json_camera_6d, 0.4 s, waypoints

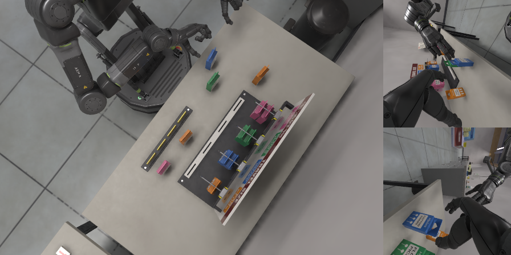R 42 -318 1200, 66 41 62, 44 -89 12, 70, tips 15 4 124, 24 89 125, 7 89 126, -10 40 66, -21 39 59. L 175 -445 1170, 52 49 69, 60 -79 11, 96, tips 15 12 123, 24 -106 124, 7 -107 125, -10 -40 65, -21 -39 59. Base. Camera 1302, 0 -13 -99
{"right": {"position": [0.042, -0.318, 1.200], "rotation": [-0.606, -0.192, 0.772, 0.439, -0.890, 0.124], "gripper": 0.070, "thumb": [0.015, 0.004, 0.124], "index": [0.024, 0.089, 0.125], "middle": [0.007, 0.089, 0.126], "ring": [-0.010, 0.040, 0.066], "little": [-0.021, 0.039, 0.059]}, "left": {"position": [0.175, -0.445, 1.170], "rotation": [-0.604, -0.359, 0.712, 0.600, -0.792, 0.110], "gripper": 0.096, "thumb": [0.015, 0.012, 0.123], "index": [0.024, -0.106, 0.124], "middle": [0.007, -0.107, 0.125], "ring": [-0.010, -0.040, 0.065], "little": [-0.021, -0.039, 0.059]}, "base": [0.000, 0.000, 0.000]}

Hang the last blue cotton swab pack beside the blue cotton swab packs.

{"right": {"position": [0.063, -0.302, 1.238], "rotation": [-0.601, -0.199, 0.774, 0.451, -0.884, 0.123], "gripper": 0.070, "thumb": [0.015, 0.004, 0.124], "index": [0.024, 0.089, 0.125], "middle": [0.006, 0.089, 0.126], "ring": [-0.010, 0.040, 0.066], "little": [-0.021, 0.039, 0.059]}, "left": {"position": [0.175, -0.445, 1.170], "rotation": [-0.604, -0.359, 0.712, 0.600, -0.792, 0.109], "gripper": 0.096, "thumb": [0.016, 0.012, 0.123], "index": [0.024, -0.106, 0.124], "middle": [0.007, -0.106, 0.125], "ring": [-0.010, -0.040, 0.066], "little": [-0.021, -0.039, 0.060]}, "base": [0.000, 0.000, 0.000]}
